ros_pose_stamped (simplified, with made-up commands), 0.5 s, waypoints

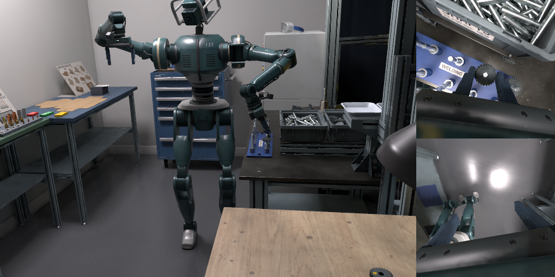R 309 -368 1227, 0 0 -100, 0 -100 0, 110. L 448 336 905, -5 42 -91, 99 12 0, 41. Base. Camera 2158 184 1410, -95 -7 -30, -6 100 -4
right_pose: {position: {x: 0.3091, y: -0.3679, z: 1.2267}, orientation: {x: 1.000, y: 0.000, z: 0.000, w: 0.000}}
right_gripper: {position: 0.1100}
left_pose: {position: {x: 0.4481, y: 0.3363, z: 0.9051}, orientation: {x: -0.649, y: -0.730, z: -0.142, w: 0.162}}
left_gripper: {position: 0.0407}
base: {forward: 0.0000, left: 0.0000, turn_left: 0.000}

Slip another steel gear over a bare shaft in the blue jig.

right_pose: {position: {x: 0.3090, y: -0.3680, z: 1.2269}, orientation: {x: 1.000, y: 0.000, z: 0.000, w: 0.000}}
left_pose: {position: {x: 0.4483, y: 0.3362, z: 0.8937}, orientation: {x: -0.645, y: -0.727, z: -0.158, w: 0.177}}
left_gripper: {position: 0.0308}
base: {forward: 0.0002, left: -0.0002, turn_left: 0.000}
